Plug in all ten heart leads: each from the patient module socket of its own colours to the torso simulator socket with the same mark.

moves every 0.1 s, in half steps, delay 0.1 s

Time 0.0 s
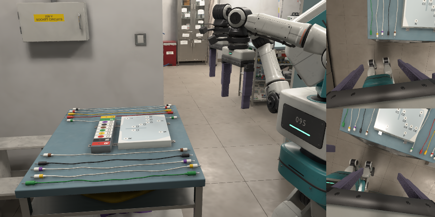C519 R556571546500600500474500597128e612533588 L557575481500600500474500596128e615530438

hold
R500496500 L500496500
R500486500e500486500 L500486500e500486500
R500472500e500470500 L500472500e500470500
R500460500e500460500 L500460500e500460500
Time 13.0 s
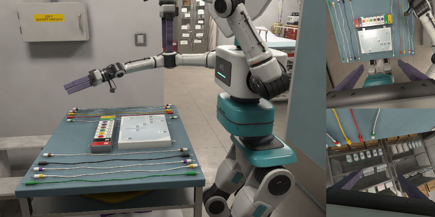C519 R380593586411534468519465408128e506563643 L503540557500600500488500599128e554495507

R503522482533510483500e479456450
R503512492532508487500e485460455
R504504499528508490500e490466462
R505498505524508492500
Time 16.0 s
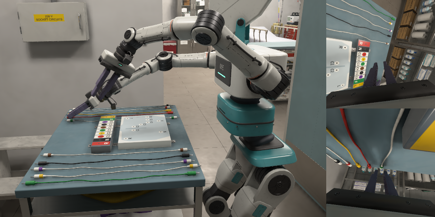C519 R381622585415553496504500400022e500564624 L428582515438578500435448445022e530518471

L400554442555442527500e465578466
L399556444558444527500e465580478
L399558444561446526500e467580493
R500500500 L405568449557450523500e465594503
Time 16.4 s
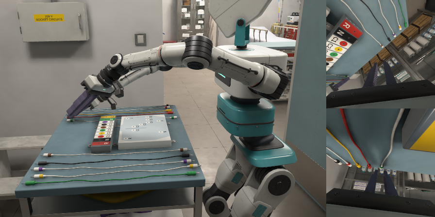C519 R381623585415553496504500400022e500564624 L406595502424565501476473407022e522536466

L413584458551456522500e465606517
L430596471536466516500
L450596484519476507500
L467576493508486503500
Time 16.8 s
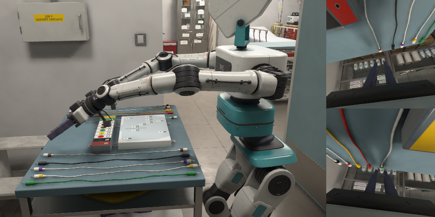C519 R381623585415553497504500400022e500564624 L391615495418557497503500400022e515558474

L480556497
L488530498
hold
hold
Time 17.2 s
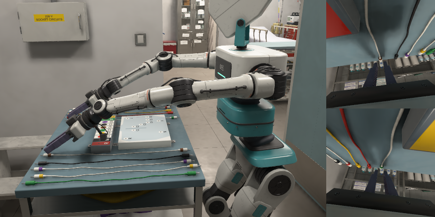C519 R381623585415553496504500400022e500564624 L388623495418557496505501400022e514566479

hold
L500500500
hold
L500500500
R500506500
R500514500
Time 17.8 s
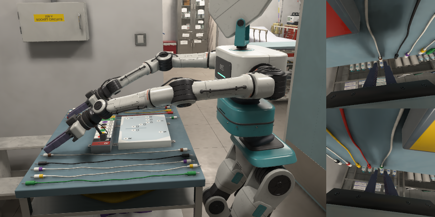C519 R381623585415553496504500400022e500564624 L388623495418556496505500400022e514566479

R500518498
R500518498
R500514498
R500510500500500498478
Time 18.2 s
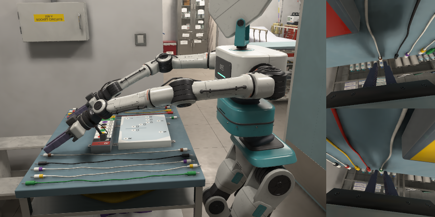C519 R381627585415553497504500400022e500566623 L388623495418556496505500400022e514566479

R500506500
hold
hold
R500498500
